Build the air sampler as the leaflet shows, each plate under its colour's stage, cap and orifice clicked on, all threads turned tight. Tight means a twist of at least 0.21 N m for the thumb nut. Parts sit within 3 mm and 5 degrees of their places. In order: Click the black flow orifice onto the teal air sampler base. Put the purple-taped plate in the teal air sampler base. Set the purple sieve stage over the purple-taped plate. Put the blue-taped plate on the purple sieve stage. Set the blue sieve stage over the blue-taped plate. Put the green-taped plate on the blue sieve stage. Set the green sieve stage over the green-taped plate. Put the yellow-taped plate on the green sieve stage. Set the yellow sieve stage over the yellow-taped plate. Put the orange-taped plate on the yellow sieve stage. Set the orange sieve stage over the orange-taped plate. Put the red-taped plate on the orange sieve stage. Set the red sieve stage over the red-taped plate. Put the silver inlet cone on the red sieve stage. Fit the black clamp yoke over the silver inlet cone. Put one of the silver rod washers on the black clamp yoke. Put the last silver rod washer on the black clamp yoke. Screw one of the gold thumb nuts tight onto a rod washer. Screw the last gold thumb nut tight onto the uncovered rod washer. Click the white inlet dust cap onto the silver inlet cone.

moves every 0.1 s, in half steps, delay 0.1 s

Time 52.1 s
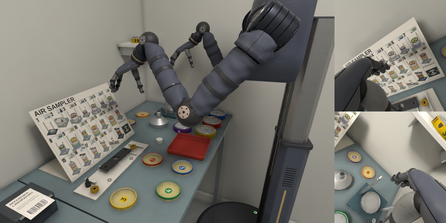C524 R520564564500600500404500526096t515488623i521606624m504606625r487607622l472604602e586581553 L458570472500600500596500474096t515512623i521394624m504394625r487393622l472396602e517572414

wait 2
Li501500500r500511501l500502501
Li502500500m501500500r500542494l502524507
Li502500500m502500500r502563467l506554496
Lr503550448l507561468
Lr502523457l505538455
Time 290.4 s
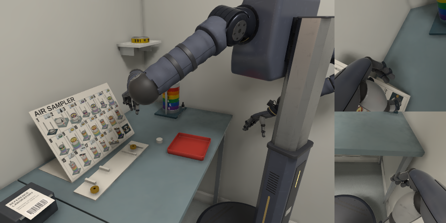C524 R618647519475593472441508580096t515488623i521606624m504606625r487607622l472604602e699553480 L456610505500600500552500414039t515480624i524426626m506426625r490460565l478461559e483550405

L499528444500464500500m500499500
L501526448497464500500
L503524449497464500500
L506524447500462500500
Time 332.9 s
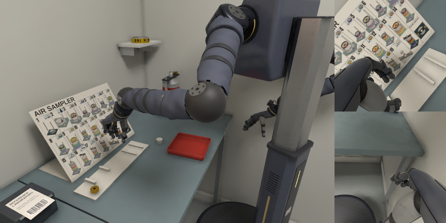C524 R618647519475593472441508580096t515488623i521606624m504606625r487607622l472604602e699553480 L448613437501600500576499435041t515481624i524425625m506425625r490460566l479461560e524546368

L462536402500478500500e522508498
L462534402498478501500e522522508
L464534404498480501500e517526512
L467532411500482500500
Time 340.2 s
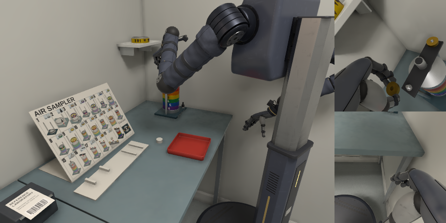C524 R618647519475593472441508580096t515488623i521606624m504606625r487607622l472604602e699553480 L493569564500600499557499418022t516473624i524435625m506435625r490457556l478458551e498562477

hold
hold
hold
L500502500
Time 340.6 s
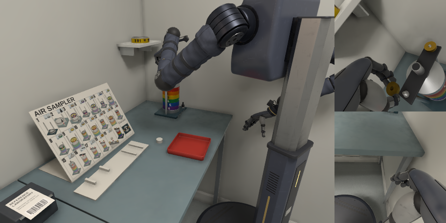C524 R618647519475593472441508580096t515488623i521606624m504606625r487607622l472604602e699553480 L494570566500600500557500418022t516473624i524435625m506435625r490457556l478458551e497562477

L502504499
L503508497
L506510498500500497500
L506510498
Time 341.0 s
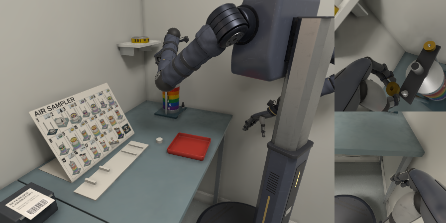C524 R618647519475593472441508580096t515488623i521606624m504606625r487607622l472604602e699553480 L494571565500600500557500418022t516473624i524435625m506435625r490457556l478458551e497563476

L506508498502500499500
L506508498502500499500
L504510499
L504510499
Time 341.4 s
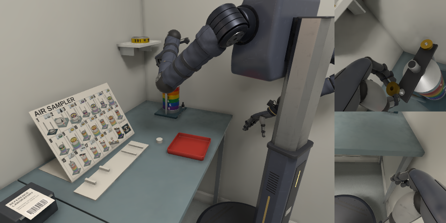C524 R618647519475593472441508580096t515488623i521606624m504606625r487607622l472604602e699553480 L496573565502600500557499418022t516473624i524435625m506435625r490457556l478458551e498564475

L502512499t500488497
L500510500
L500508500
L500506500
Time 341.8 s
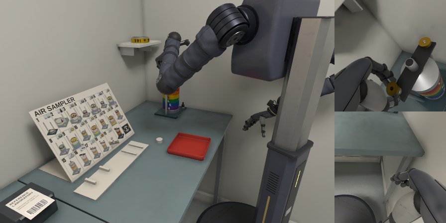C524 R618647519475593472441508580096t515488623i521606624m504606625r487607622l472604602e699553480 L496575565502600500557499418022t515473624i524435625m506435625r490457556l478458551e499565474

L500504500
L500504500
L500508500
L500512500
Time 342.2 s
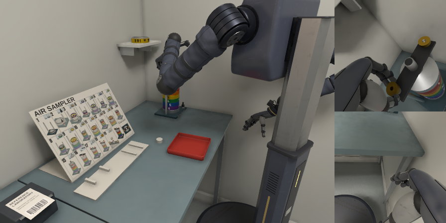C524 R618647519475593472441508580096t515488623i521606624m504606625r487607622l472604602e699553480 L496577565502600500557499418022t515473624i524435625m506435625r490457556l478458551e499566474

L500512497
L500510497
L500506500
hold
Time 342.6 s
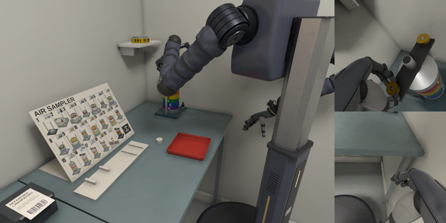C524 R618647519475593472441508580096t515488623i521606624m504606625r487607622l472604602e699553480 L496579565502600501557499418022t515472624i524435625m506435625r490457556l478458551e499566473

hold
hold
Lt500494498i500504499m500502499
L503502500500500503500t500499500i500501500m500501500
L515500509t500501500i500498500m500499500
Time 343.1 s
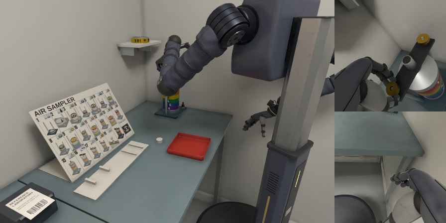C524 R618647519475593472441508580096t515488623i521606624m504606625r487607622l472604602e699553480 L496579565501600501557500418023t515473624i524435625m506435624r490457556l478458551e499566473

L525498518498500501500t500502500i500497500m500497500e501488520
L519496531t501502500i500497500e490476526
L502498532t500502500e489476522
L481498505i500499500m500499500r500502502l500501501
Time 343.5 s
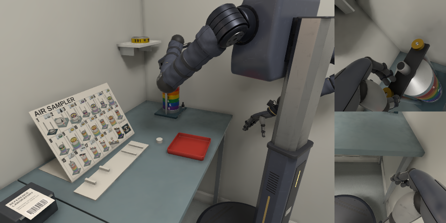C524 R618647519475593472441508580096t515488623i521606624m504606625r487607622l472604602e699553480 L499579570500600500557500418028t515475624i524432625m506432625r490457556l478458551e499563478

L467500475i500499500r500502506l501502505
L454500465l500502504
L450500466
L477500459t493494499r500500502l500500502
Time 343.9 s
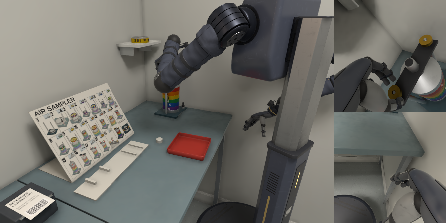C524 R618647519475593472441508580096t515488623i521606624m504606625r487607622l472604602e699553480 L492578565500600500557500418034t517480625i524431625m506431625r490459562l478460555e495563472

L516502456r500500502
L537502486t500499500r500500502l501501503
L545500521r500500502
L556498535m501499501r500500502l500500502
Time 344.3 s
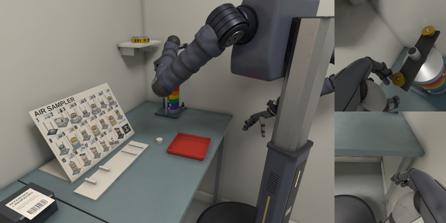C524 R618647519475593472441508580096t515488623i521606624m504606625r487607622l472604602e699553480 L496579561500600500558500418034t514476624i523423626m506431625r490459564l479461558e496565470

L556500532i500508499l500500501
L526502538i500508499
L485500543i500502500m501509498
L463498514i500499500m500503499
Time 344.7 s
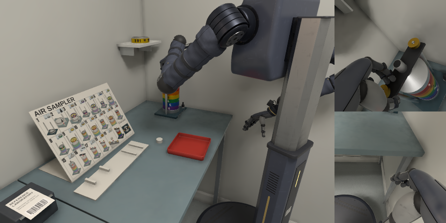C524 R618647519475593472441508580096t515488623i521606624m504606625r487607622l472604602e699553480 L500579570500600500557500418030t515476624i524432625m507430626r490459565l478461559e499563477

L457500481l500500501
L452500469m500499500
L451500468m500499500e472496466
L479500458t494493499
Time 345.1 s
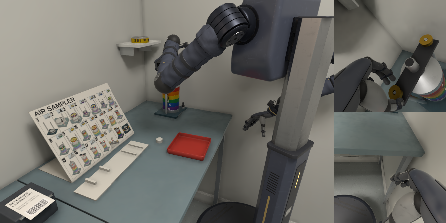C524 R618647519475593472441508580096t515488623i521606624m504606625r487607622l472604602e699553480 L492579565500600500557500418035t516480625i524430625m507430625r490459565l478461560e495563472

L516502456
L538502487t500499500r500500501
L545500521
L555500533
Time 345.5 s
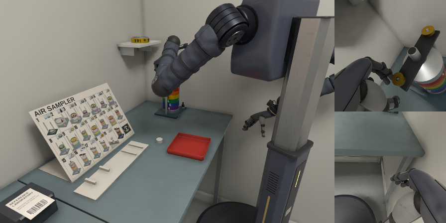C524 R617647519475593472441508580096t515488623i521606624m504606625r487607622l472604602e699553480 L496579561500600500558500418034t515476624i523423626m507430625r490459566l478461560e496565470

L555500533i501509499
L527500540i500508499m500505499
L487500541i500502500m500509498
L463498514i500499500m500503499
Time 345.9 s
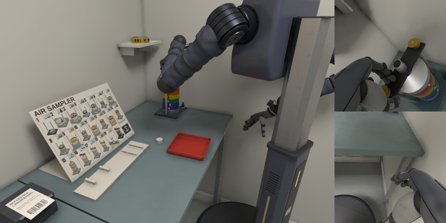C524 R618647519475593472441508580096t515488623i521606624m504606625r487607622l472604602e699553480 L501579570500600500557500418030t515476624i524432625m506430625r490459566l478461560e499563477

L457500481m500500501
L452500469m500499500
L451500468m500499500
L477502459t494493499
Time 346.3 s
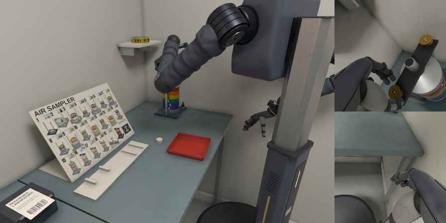C524 R618647519475593472441508580096t515488623i521606624m504606625r487607622l472604602e699553480 L492579565500600500557500418035t516480625i524430625m506430625r490459566l478461560e495563472

L516502456t497495499e491512463
L540500486t500499500
L545500521
L556500535
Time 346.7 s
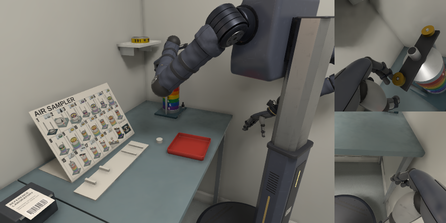C524 R617647519475593472441508580096t515488623i521606624m504606625r487607622l472604602e699553480 L495579561500600500558500418034t515476624i523423626m506430625r490459566l478461560e495565470

L556500532i500509499
L526500538i500508499
L485500543i500502500m500509499
L461498516i500499500m500503500
